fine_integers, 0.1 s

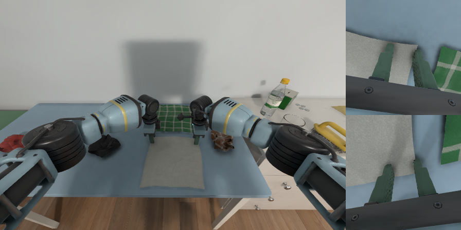R 621 -116 814, -2 0 -100, 100 -1 -2, 30. L 629 104 814, -3 0 -100, 100 -2 -3, 29. Base. Head 0 40. Camera 191 0 1337, 77 0 -64, 0 -100 0
62119,-11570,81359,-22155,-22026,263,3025,62922,10432,81359,-22275,-21850,254,2904,0,0,0,8,6985

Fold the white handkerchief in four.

62046,-11588,80988,-22129,-22007,312,3014,62923,10429,80973,-22263,-21832,284,2910,7,27,1,3,6984
